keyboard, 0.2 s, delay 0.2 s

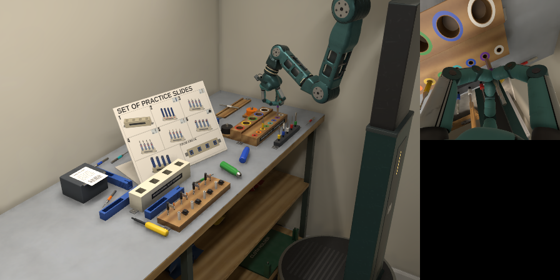R 284 819 1913, 28 96 6, 96 -28 9, 3, tips 0 -3 139, 11 6 137, -12 7 137. Base. Camera 922, -1 46 89, 100 2 0

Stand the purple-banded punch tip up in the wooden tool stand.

> x3 index -1 1 -1 middle 0 0 -1
